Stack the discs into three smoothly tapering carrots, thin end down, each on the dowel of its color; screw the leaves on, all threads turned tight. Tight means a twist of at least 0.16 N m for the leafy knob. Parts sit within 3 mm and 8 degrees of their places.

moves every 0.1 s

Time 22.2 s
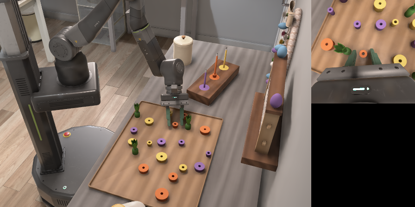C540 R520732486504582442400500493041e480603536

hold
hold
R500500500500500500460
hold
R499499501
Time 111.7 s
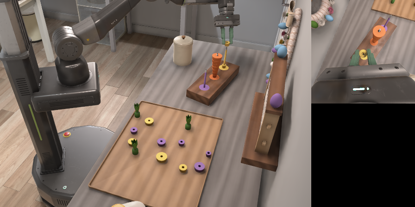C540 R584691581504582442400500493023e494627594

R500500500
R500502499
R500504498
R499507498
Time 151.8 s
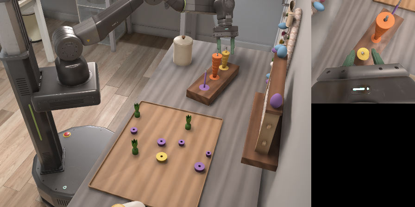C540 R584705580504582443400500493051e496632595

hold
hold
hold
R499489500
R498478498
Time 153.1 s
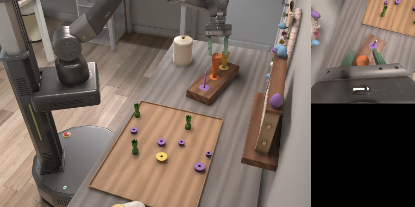C540 R568690551501582443400500499058e484606579

R473509456500503500500
R473510456500503500500
R474510456499503500500
R474511456499503500500
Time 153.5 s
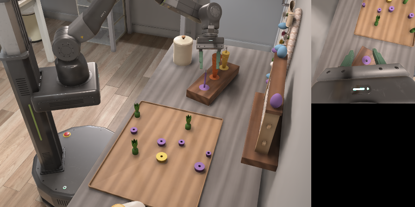C540 R556694531498582443400501504058e480599569

R474510457500503500500
R473510457500503500500
R473510456500503500500
R473510456500503500500
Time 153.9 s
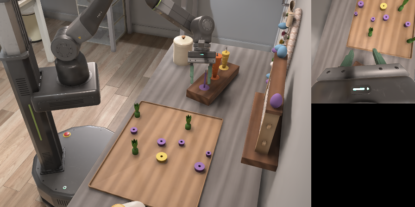C540 R546699514496582443400500508058e477596559

R474510457500503500500
R474510457500503500500
R474510456500503500500
R473510456499503500500
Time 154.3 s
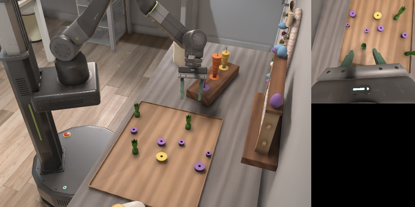C540 R534704492493582443401500513058e474594549

R473510457499503500500
R474510457500503500500
R474510457500503500500
R473510457500503500500
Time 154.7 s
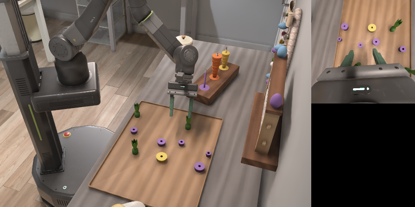C540 R522709472490582444402500518058e473595537

R473510457499503500500
R474510457499503500500
R474511458500502500500
R475512459500502500500
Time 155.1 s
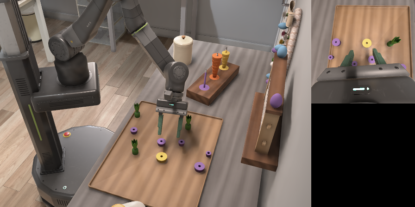C540 R511715452488582444402500522058e471598524

R479516466499503500500
R485520476
R491518487
R495513495
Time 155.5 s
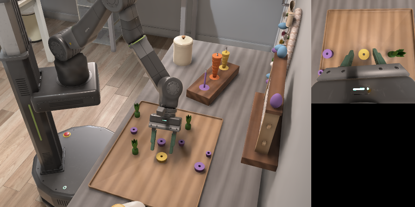C540 R506723443486582444403500524058e471604515

R498507499
hold
hold
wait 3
R500498502
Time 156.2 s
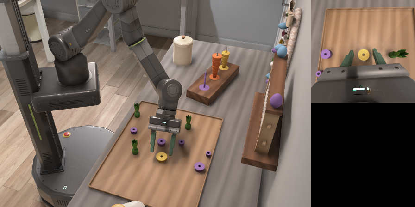C540 R505724443486582444403500524058e472605514

hold
hold
hold
R498504501
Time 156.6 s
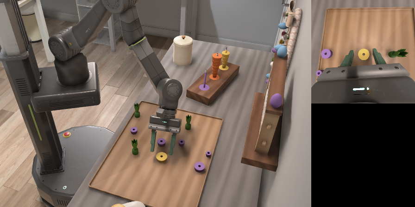C540 R506724443486582444403500524058e472605514

R498509501
R499513500
R499515500
R499513501
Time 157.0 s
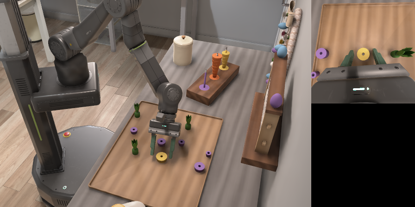C540 R505730443486582444403500524058e474608512

R499508501
R499503501
hold
hold
R499499500500500500460
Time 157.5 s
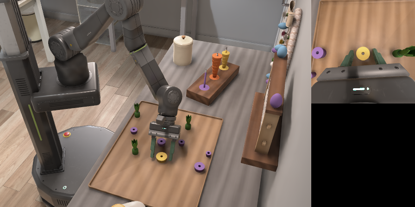C540 R505732443486582444403500524058e475610511

R499499500500500500460
R499499501500501499460
R499499501500500499460
R499499501500500500490
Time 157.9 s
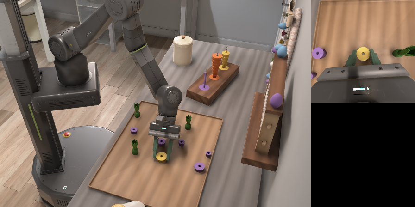C540 R505732443487582444403501524040e475610511

R499499500500500500490
R500499500500500500490
hold
R499499501
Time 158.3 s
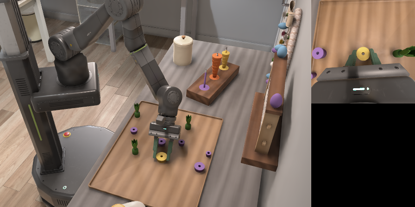C540 R505732443486582444403500524040e475610511

hold
hold
hold
R499489501
R500478502
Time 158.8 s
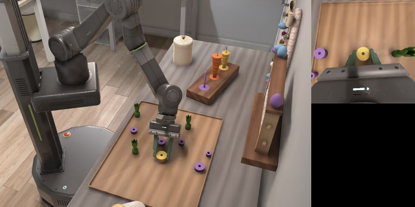C540 R505729443486582444403500524040e474608512

R502468507
R506463513500499500500
R514468526500498500500
R520476537500498500500
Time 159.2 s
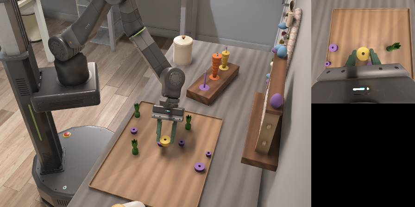C540 R509717449488582444403501522040e470600520

R524482543500497500500
R525486544500497500500
R524487544500498500500
R524487544500497500500
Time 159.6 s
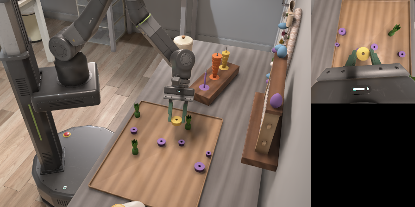C540 R521709471490582443402500518040e472596533

R524487544500497500500
R525486544501497500500
R525486544501497500500
R524487544500497500500
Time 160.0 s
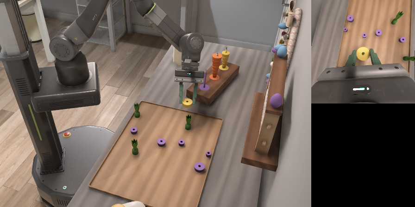C540 R533703491493582443401500513040e473594545

R524487544500497500500
R525487544500497500500
R524487544500497500500
R524487544
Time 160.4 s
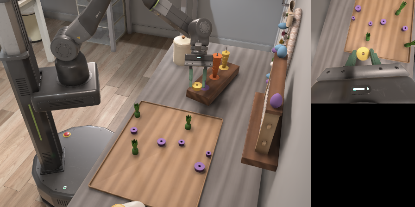C540 R544698510495582443400500509040e475594556

R525486543500497500500
R525487543500497500500
R524487544500497499500
R524487544500497499500
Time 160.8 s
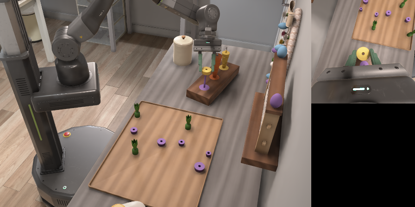C540 R555692530498582442400500504040e477597566

R524486543500497500500
R525486543501497500500
R525488544501497500500
R525488544500497500500
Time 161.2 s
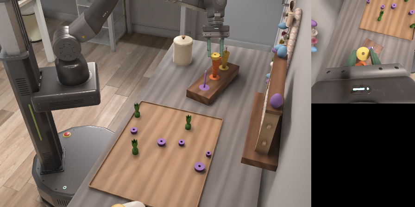C540 R566687550500582443400500500040e481602576

R525491544500497500500
R525494544500497500500
R525496544500497499500
R524498543500497499500
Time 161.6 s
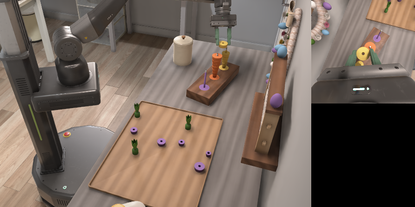C540 R578684570503582443400500495040e488613586

R520505536500497500500
R516512528
R510514516
R504512507500499499500
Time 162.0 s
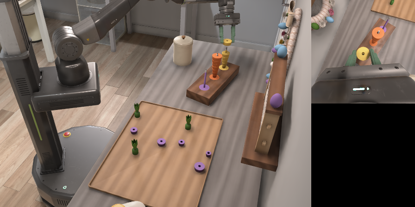C540 R584689580504582443400500493040e493626594

R500506502
R499501500
hold
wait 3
R499499498
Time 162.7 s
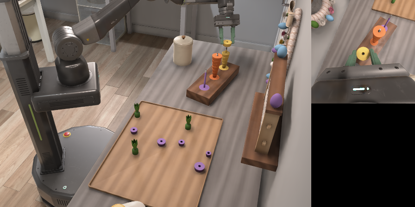C540 R584690581505582443400500493040e493627594

hold
hold
hold
R499501499
R499503499
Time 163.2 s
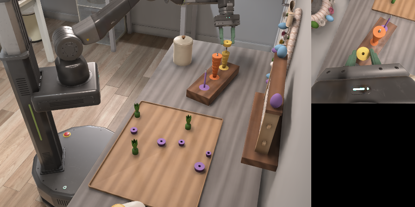C540 R584691580505582443400500493040e493627594

R499506499
R499507500
R499510500
R499512500
